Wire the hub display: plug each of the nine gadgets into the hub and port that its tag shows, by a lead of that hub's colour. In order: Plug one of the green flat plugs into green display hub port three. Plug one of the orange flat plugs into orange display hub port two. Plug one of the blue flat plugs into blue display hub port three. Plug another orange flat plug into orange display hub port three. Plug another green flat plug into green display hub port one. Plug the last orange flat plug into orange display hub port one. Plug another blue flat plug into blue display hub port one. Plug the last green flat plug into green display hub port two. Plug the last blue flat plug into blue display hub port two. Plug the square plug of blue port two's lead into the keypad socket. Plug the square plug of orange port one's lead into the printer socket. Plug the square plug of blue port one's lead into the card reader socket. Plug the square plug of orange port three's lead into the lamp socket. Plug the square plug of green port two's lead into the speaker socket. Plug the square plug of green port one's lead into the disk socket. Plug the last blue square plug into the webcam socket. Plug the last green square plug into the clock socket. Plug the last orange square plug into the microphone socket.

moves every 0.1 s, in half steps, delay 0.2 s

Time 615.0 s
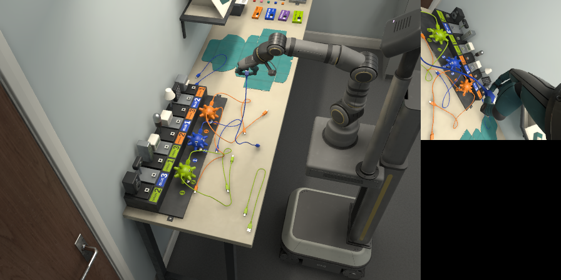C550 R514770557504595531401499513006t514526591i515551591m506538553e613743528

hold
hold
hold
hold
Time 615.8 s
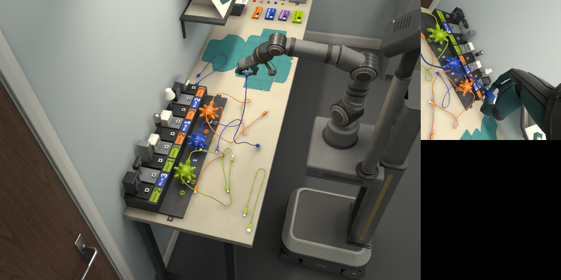C550 R514770557504595531401499513006t514526591i515551591m506538553e613743528

R501498502
R507490503
R516478505
R527462507t501504498m500500501
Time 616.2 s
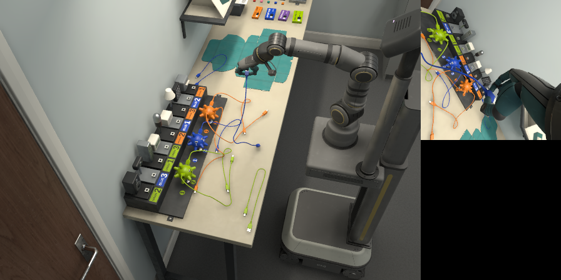C550 R514770557504595531401499513006t514526591i515551591m506538553e613743528

R537448510
R541436512
R540430511
R535426511
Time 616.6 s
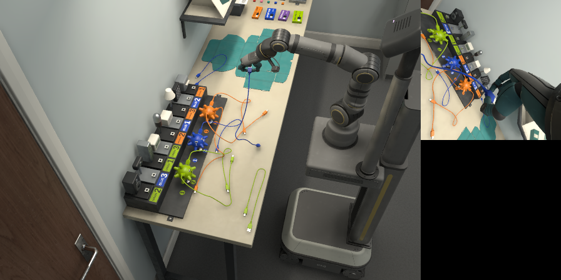C550 R518766558503595531401499513006t515526590i515551591m506538553e615744526

R530424510
R524422512
R518422511
R513434511
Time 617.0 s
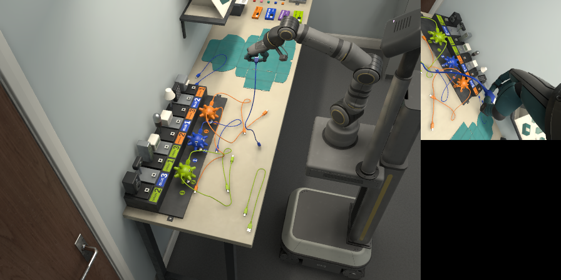C550 R523754559503595531401499513006t515526590i515551591m506538554e616744526

R509450509
R505470506
hold
hold
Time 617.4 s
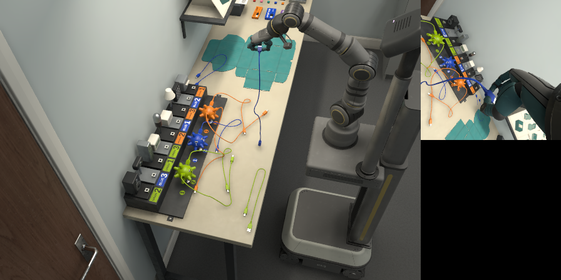C550 R526743561503595531401499513006t515526590i515551591m506538554e613743530

hold
hold
hold
hold
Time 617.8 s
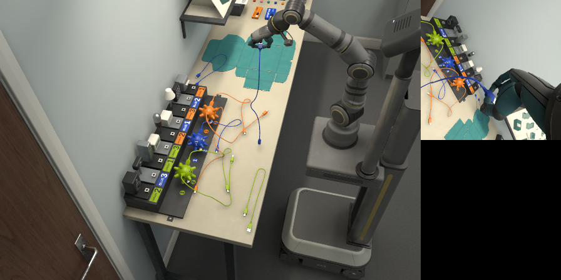C550 R526742561504595531401499513006t515526590i515551591m506538554e612743531

hold
R497500502
hold
hold
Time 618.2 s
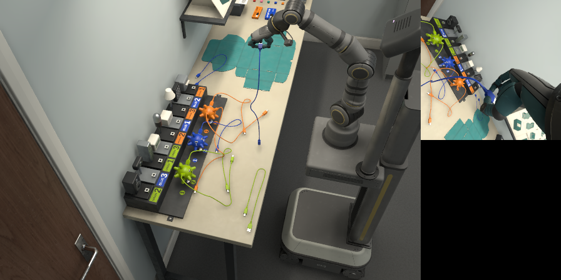C550 R526742561504595531401499513006t515526590i515551591m506538554e612743531

hold
hold
hold
hold
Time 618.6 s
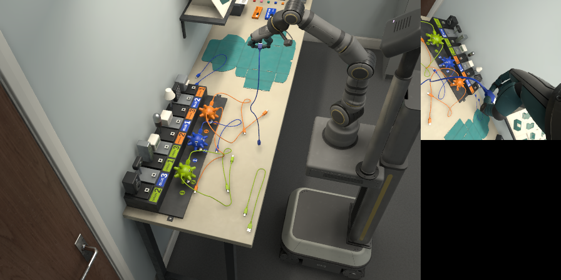C550 R526742561504595531401499513006t515526590i515551591m506538554e612743531

hold
hold
hold
hold
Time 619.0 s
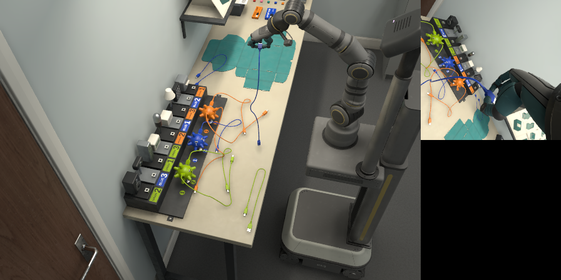C550 R526742561504595531401499513006t515526590i515551591m506538554e612743531

hold
hold
R498516501500498500500
R493534500
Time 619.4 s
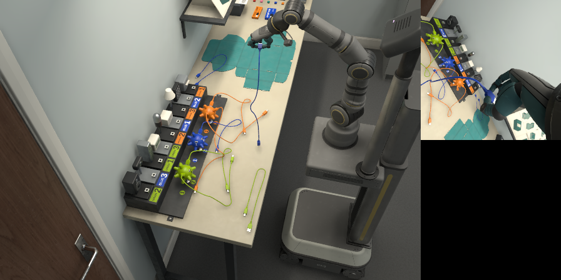C550 R526742561504595531401499513006t515526590i515551591m506538554e612743531

R481556494t500503499
R465570489500498500500
R450576482
R439576477500498500500m500500501
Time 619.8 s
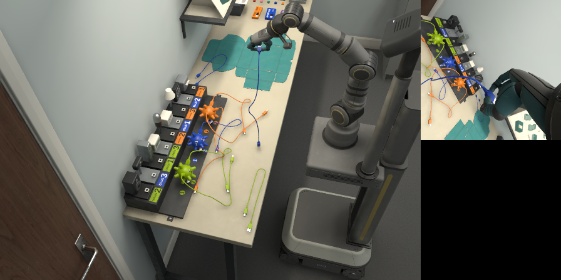C550 R525746561503595531401499512006t515526590i515551591m506538554e613743530

R432574475500496500500
R431572473
R430572472498494501500
R432572471498494501500
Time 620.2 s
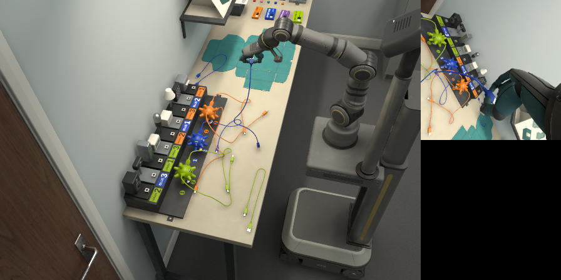C550 R517757557503595531401500511006t515526590i515551591m506538554e612743530

R434574467498494501500
R437574464500494500500
R439576460500494500500
R441574459500494500500
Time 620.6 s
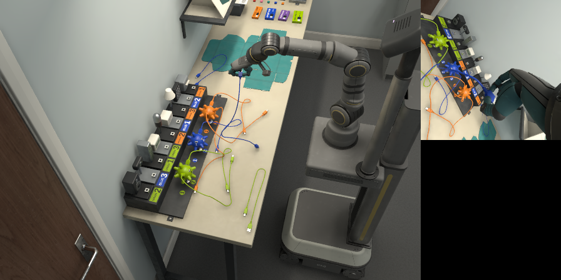C550 R506769553502595531400500509006t515526590i515551591m506538555e607743535

R444576457498492501500
R447576454497492502500
R451578454495492504500
R453576452494492502500e448518530
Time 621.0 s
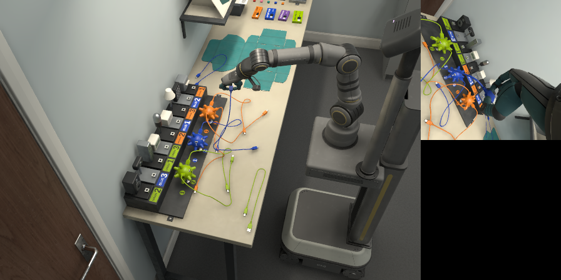C550 R497781547502595531400500505006t515526590i515551591m506538555e600744542

R456576450494492502500
R457576447491492501500
R458578446490490503500
R461578447490490503500
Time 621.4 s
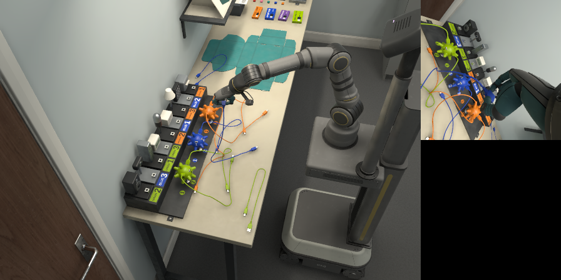C550 R489793539500596529400499501006t515526590i515551591m506538555e592746546

R461578447490490503500
R463576445490490503500
R461578447490490503500
R461578449488490504500
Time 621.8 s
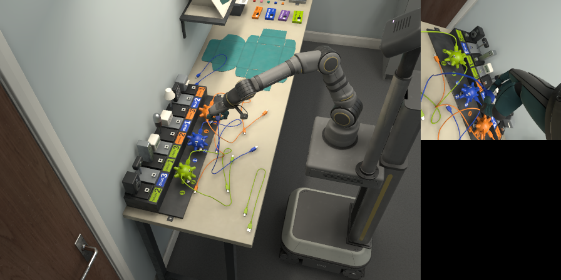C550 R483805530497597523400498496006t515526590i515551591m506538555e584750548

R460580455488490504500
R456582460490490503500
R454584474491492501500
R449584488492494503500
